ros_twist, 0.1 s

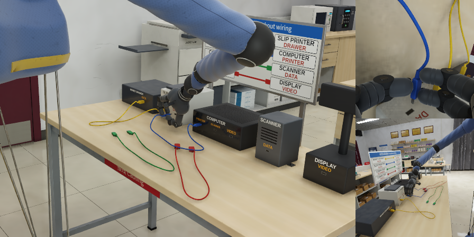R 771 33 846, 19 70 -68, 3 69 72, 6, tips 0 -14 156, 15 15 161, -15 15 161. Base. Camera -562 -1204 1426, 72 63 -31, 67 -74 4

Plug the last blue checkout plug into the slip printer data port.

twist: {linear: {x: -0.030, y: -0.028, z: -0.012}, angular: {x: -0.30, y: 0.06, z: 0.01}}
gripper: {position: 0.000}
thumb: {thumb_x: 0.000, thumb_y: 0.000, thumb_z: 0.000}
index: {index_x: 0.000, index_y: -0.012, index_z: -0.005}
middle: {middle_x: 0.000, middle_y: -0.011, middle_z: -0.005}
cmd_vel: {linear: {x: 0.000, y: 0.000}, angular: {z: 0.00}}
